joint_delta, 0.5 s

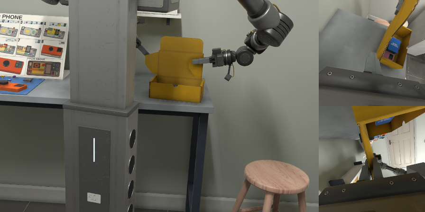R joints 34 43 -51 73 -64 45 6, 445 -200 151, -9 98 -20, -100 -9 0, 8. L joints 63 32 -100 111 -24 -24 -109, 453 11 152, 23 -67 -71, -95 -32 0, 0. Torso joints 885. Base. Camera -1236 -452 495, 92 22 -31, 25 -97 5

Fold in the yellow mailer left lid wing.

R501501499498499502498492 L502449483503469541448500 B500500500
